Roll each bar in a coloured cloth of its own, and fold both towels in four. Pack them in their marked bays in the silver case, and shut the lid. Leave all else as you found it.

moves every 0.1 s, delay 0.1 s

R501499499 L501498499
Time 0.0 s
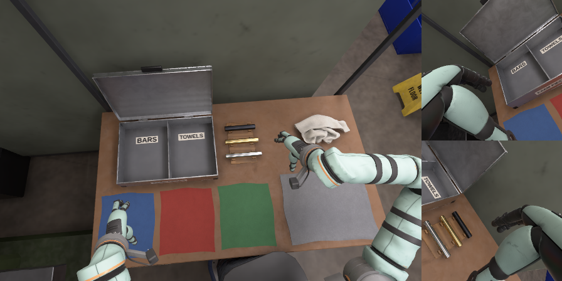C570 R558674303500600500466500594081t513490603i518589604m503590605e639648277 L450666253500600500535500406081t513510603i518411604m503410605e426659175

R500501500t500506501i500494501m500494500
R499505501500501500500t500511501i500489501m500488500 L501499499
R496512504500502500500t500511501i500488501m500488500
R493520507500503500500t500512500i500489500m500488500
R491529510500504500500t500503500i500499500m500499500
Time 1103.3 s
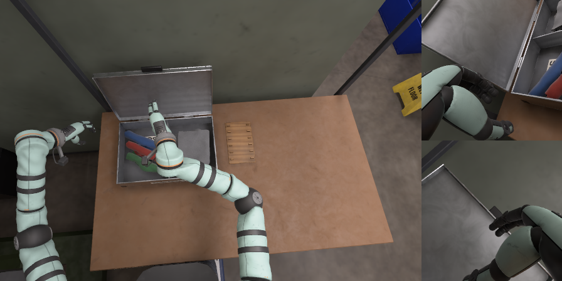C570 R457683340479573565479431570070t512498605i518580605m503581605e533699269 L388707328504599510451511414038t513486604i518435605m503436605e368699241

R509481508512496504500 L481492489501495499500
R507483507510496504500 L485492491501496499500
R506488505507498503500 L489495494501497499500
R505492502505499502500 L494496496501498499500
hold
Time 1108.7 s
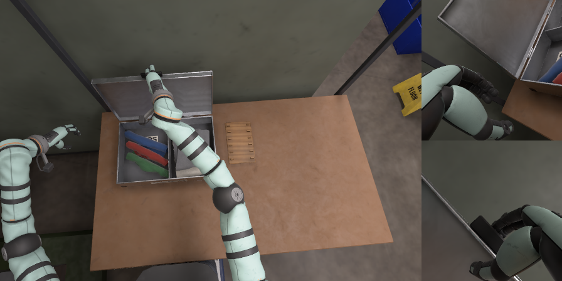C570 R454673366481578560475437574042t513513604i518570606m503566605e516676269 L379704324506599513458514410038t513486604i518435605m503436605e361699235

R502496490496500499500i500494499
R502496492497500499500i500494499
R502497494
Ri500496499
R502498497500500500500i500496500
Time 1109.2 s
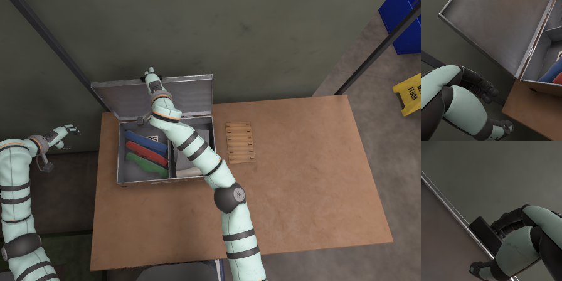C570 R454672363482582555474442577040t513513604i518566605m503566605e517675269 L379704324506599513458514410038t513486604i518435605m503436605e361699235

hold
hold
R502498496500500500500t500505500i500499500m500495500
R502497495499500500500i500501500
R502496494497500500500
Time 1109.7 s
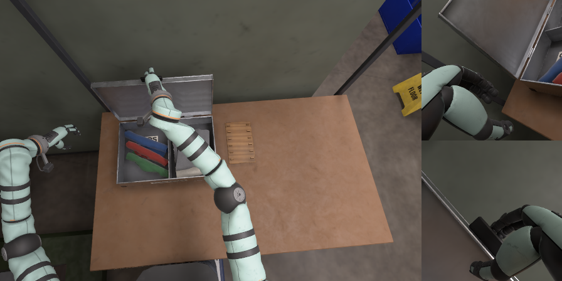C570 R454672363482582554474443578037t513515604i518566605m503563605e517674269 L379704324506599513458514410038t513486604i518435605m503436605e361699235

R501495491496500499500t500504500
R501494489496500498500t500503500m500500499
R502493487496500498500i500497500m500498500
R502494485497500499500t501512497i500490499m500494498
R503496483498500500500t502523492i499482497m500490497e508501502
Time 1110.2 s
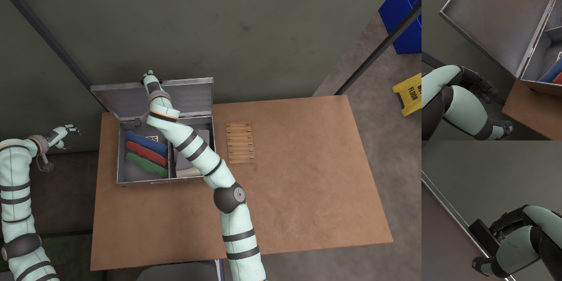C570 R455671359485586548473450582033t513520604i518567605m503563605e516673269 L379704324506599513458514410038t513486604i518435605m503436605e361699235

R504498482498500500500t503528489i499479495m501488496e510502503
R503499482498500499500t502519491
R503501480499500500500t501509497i500488496m500492499
R503501478501500501500t497478507i501502502m500505503
R502502477502500501500t497474507i501503502
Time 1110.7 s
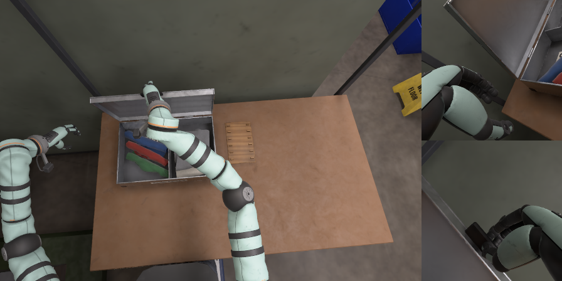C570 R455671349485588546473452583002t515539599i517555604m504553603e523675271 L379704324506599513458514410038t513486604i518435605m503436605e361699235

R502504477t497472506i501504502m500507503
R502505477502499500500t499491501m500502500
R502506478502499501500t500502500
R503506478502500501500t501507499i501497499
R503507478502500501500i500496499m500499499
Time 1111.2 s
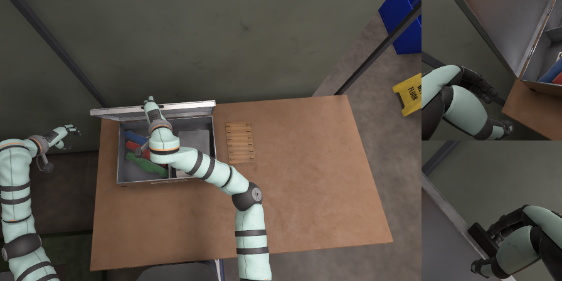C570 R456674337483585550473448581030t512517605i518561606m504559605e530683271 L379704324506599513458514410038t513486604i518435605m503436605e361699235

R503508479503499501500i500496499m500498500
R503508479503499501500i500496499m500499500
R503509480502499501500i500495499
R503510480502499501500e509511498
R503511480503500501500
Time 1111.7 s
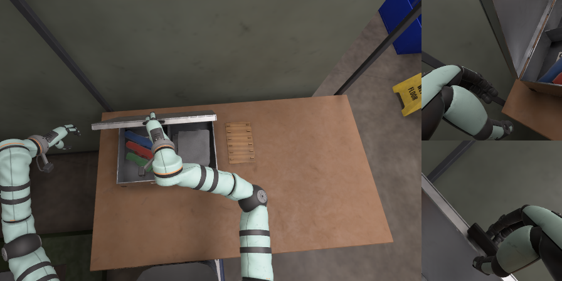C570 R457679326481582554473442577025t513521605i518559605m504558605e536691270 L379704324506599513458514410038t513486604i518435605m503436605e361699235

R503511481503500501500i499496499
R503512482503499501500
R503513483503499500500
R503513483503500501500
R503514483503500501500
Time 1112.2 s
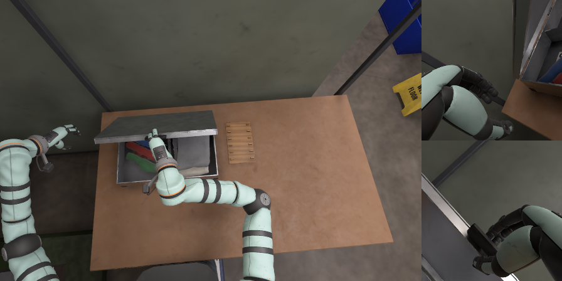C570 R458687317479578559473437573024t513521605i518557605m504558605e540699268 L379704324506599513458514410038t513486604i518435605m503436605e361699235

R503515484503499501500i500498500
R503515484503499501500
R502515485503500501500e507513494
R502516486503500501500i500499500e507512494
R502517486503499501500
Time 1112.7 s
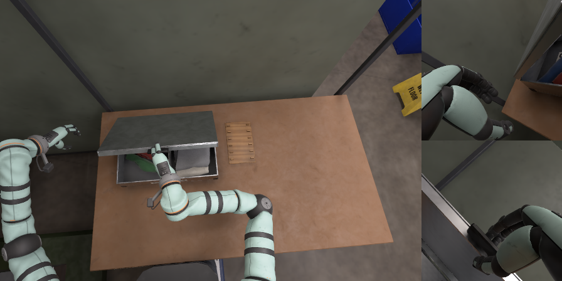C570 R459695309477573564475432569023t513521605i517556605m504558605e543708265 L379704324506599513458514410038t513486604i518435605m503436605e361699235

R502517486503499501500
R502517488503499502500i500501500
R502518489503499501500
R503518489502500501500
R502519490502500501500i500502501e506511493
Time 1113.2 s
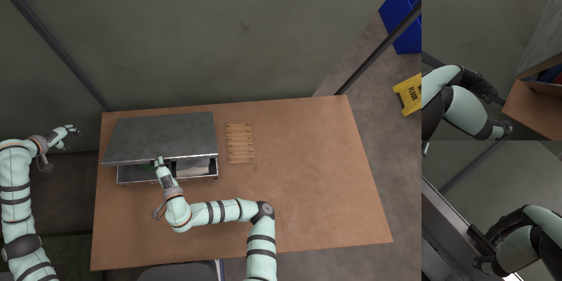C570 R459705302474569568475427564023t513521605i518556605m504558605e547717261 L379704324506599513458514410038t513486604i518435605m503436605e361699235

R501519491503500501500i500501500e507509494
R502519492503500501500i500501500e507509493
R502517493502499501500
R502514493
R502509495501500501500
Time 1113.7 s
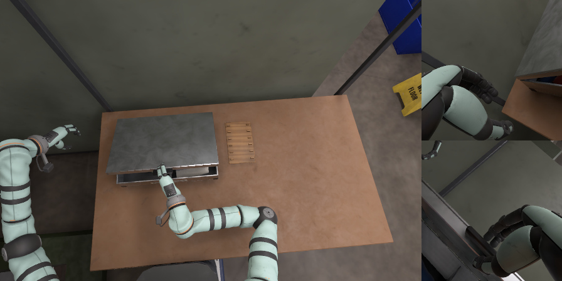C570 R460715298472565571476424561024t513521605i518558605m504558605e550723257 L379704324506599513458514410038t513486604i518435605m503436605e361699235

R501505497
hold
hold
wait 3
R501499500
hold
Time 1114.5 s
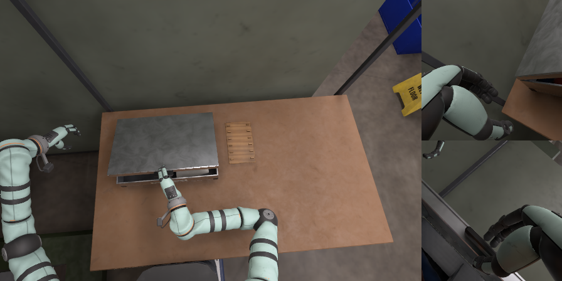C570 R460718297472564571477423560024t513521605i518558605m504558605e551725255 L379704324506599513458514410038t513486604i518435605m503436605e361699235

hold
hold
R501500498501500500500
R501502498
R501505497501500500500
R501509495501499501500
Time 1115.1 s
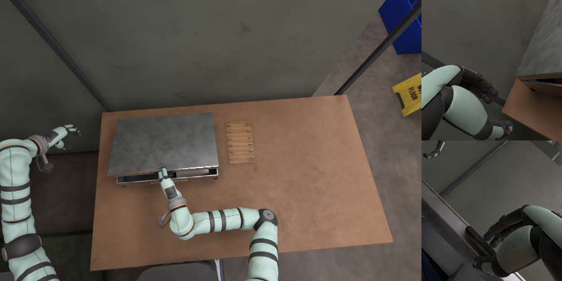C570 R460719297472564572477423559024t513521605i518558605m504558605e551725255 L379704324506599513458514410038t513486604i518435605m503436605e361699235

R501511495502499501500
R502512495502500501500e504503497
R502511495502500501500
R501510496
R501510496502499500500
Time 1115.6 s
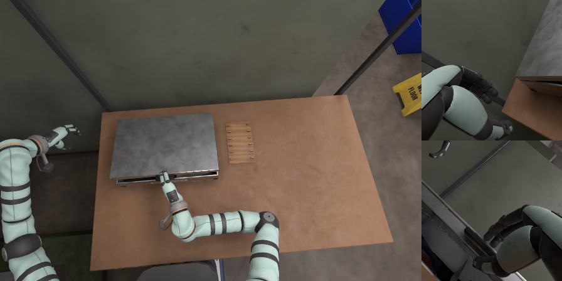C570 R460726295471561574477421557024t513521605i518558605m504558605e553728252 L379704324506599513458514410038t513486604i518435605m503436605e361699235

R501509496
R501508497501500501500
R501508498501500501500
R501507498
R501505498
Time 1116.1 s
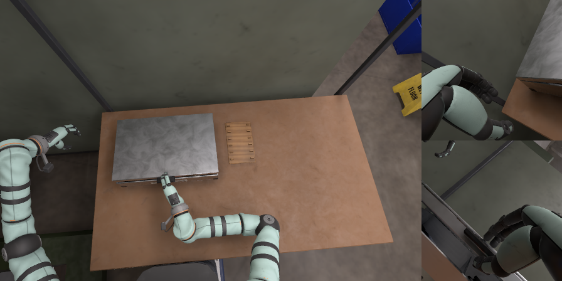C570 R460731294470559575478419554024t513521605i518558605m504558605e554730250 L379704324506599513458514410038t513486604i518435605m503436605e361699235

R501504499501500500500
R501505499
R501505499
R501505499500500501500
R501504498e501499501
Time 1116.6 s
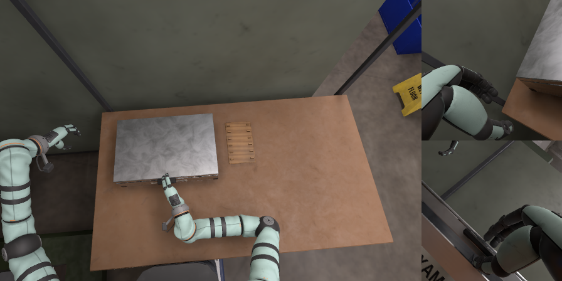C570 R460735294470558576478419554024t513521605i518558605m504558605e554731249 L379704324506599513458514410038t513486604i518435605m503436605e361699235

R501504498
R501504499501500500500
R501503499
R501502499
hold
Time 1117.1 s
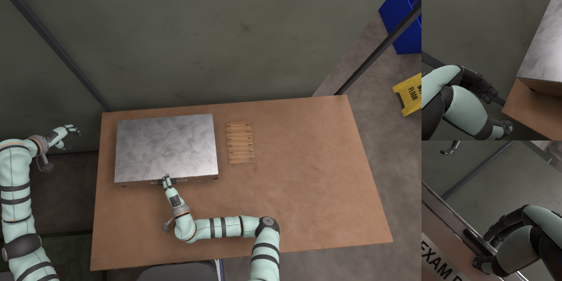C570 R460738293469557576478418553025t513521605i518558605m504558605e554732248 L379704324506599513458514410038t513486604i518435605m503436605e361699235

hold
Rm500498500
Ri500498500
Rm500497500
Rt500497500i500501500m500501500 Lt500503500i500498500m500497500
R501500499t500491500i500508500m500507500 Lt500509500i500492500m500491500
Rt500486500i500515499m500513499 Lt500514500i500487500m500486500
R502498498t500482500i500521499m500517499 Lt500517500i500483500m500483500
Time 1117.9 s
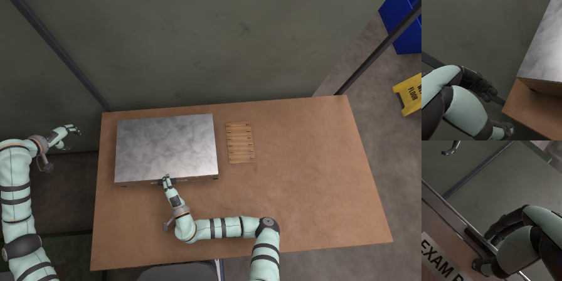C570 R460738293469557576478418553034t513516605i518563606m503563606e554732248 L379704324506599513458514410047t512491605i518431605m503430606e361699235

R502497495t500481500i500519500m500520500 Lt500518499i500486500m500482500
R503496491499499500500t500482499i500513500m500519500
R504496487498498499500t500487498i500507500 Li500494499
R504497485498499499500i500505499
R504497484498499499500e503501498
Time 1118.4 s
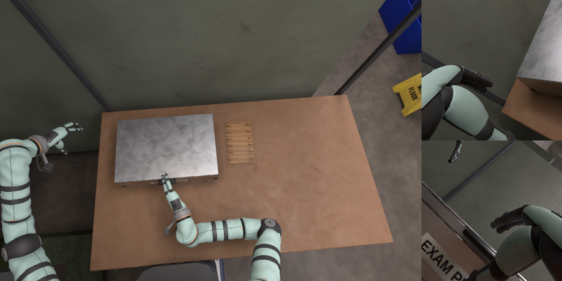C570 R461737289468559574476419554081t513492604i518586605m503588605e556733247 L379704324506599513458514410081t512510603i518413605m503410606e361699235

R503496484498498499500
R502495485497497499500
R500491486494496497500
R497486487493495496500
R496484487492494496500
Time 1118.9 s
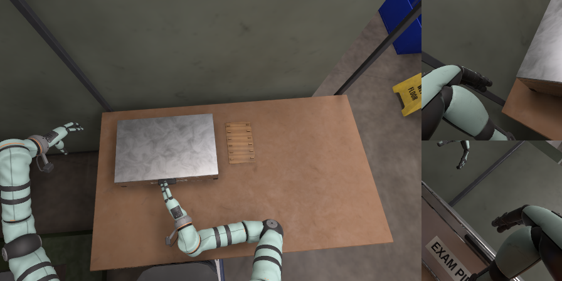C570 R462735281467566568470425559081t513490603i518589604m503589605e557733246 L379704324506599513458514410081t512511603i518412605m503410606e361699235

R496485486492494496500e496491509
R496485486492494495500
R496485487492494495500
R496486488493495496500
R497488489494496497500
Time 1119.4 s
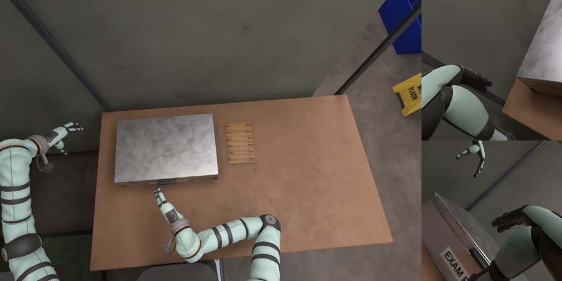C570 R459728273467578553457437565081t513490603i518589604m503589605e554729250 L379704324506599513458514410081t512511603i518412605m503410606e361699235

R498491492496497498500
R500494496498498499500
R501496498
hold
R501499499500500500500
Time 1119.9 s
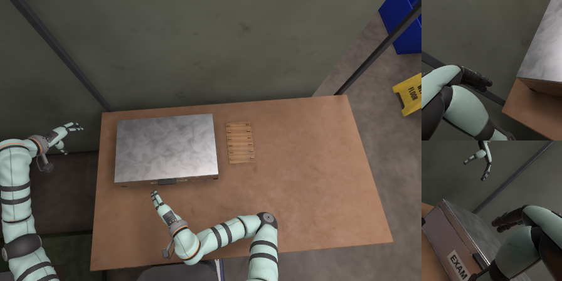C570 R458725270467582547453442567081t513490603i518589604m503589605e552728252 L379704324506599513458514410081t512511603i518412605m503410606e361699235

hold
hold
R501498499
L501498500
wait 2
L502498499
hold
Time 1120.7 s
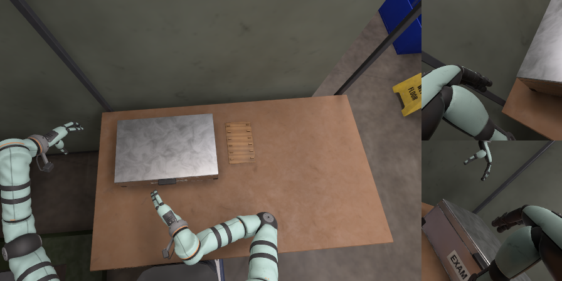C570 R458725270467582547453442567081t513490603i518589604m503589605e551728252 L379704324506599513458514410081t512511603i518412605m503410606e361699235

hold
hold
hold
hold
hold
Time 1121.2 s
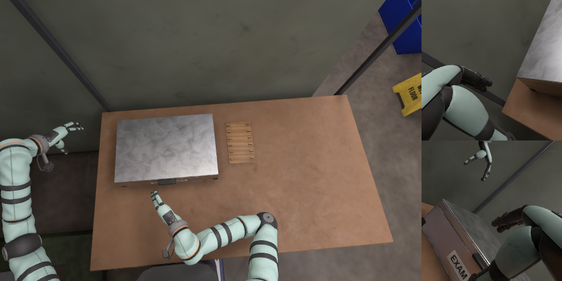C570 R458725270467582547453442567081t513490603i518589604m503589605e551728252 L379704324506599513458514410081t512511603i518412605m503410606e361699235

hold
hold
hold
hold
hold
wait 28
done
